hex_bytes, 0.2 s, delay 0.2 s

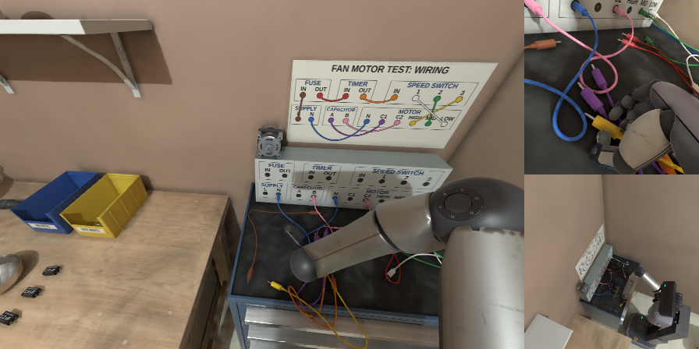R 162 568 339, -13 88 45, 96 0 29, 8, tips 15 25 90, 15 55 92, 6 37 62, -8 34 56. Base. Head 6 38. Camera 1530, 0 61 79, 100 0 0

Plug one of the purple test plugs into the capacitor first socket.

800800800800800800FA28008198008067E1800800800800800800800800800800800800
